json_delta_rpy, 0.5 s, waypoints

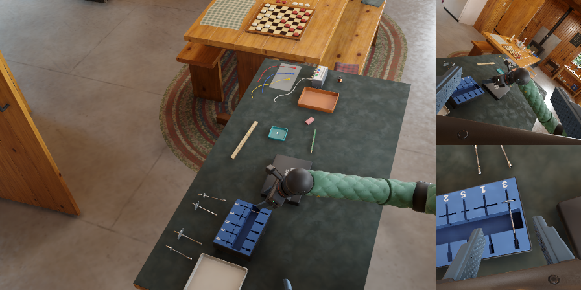R 857 -417 129, 61 -11 -79, -18 -98 0, 60. L 742 83 449, 34 -94 -7, -86 -34 39, 110. Camera 623 555 1471, 26 -64 -72, -96 -28 -9

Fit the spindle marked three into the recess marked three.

{"right": {"position": {"x": -3.4, "y": 0.1, "z": 7.5}, "rotation": {"roll": 0.3, "pitch": 0.4, "yaw": 0.2}}, "left": {"position": {"x": 0.2, "y": -0.3, "z": -0.2}, "rotation": {"roll": 0.0, "pitch": 0.1, "yaw": 0.0}}}
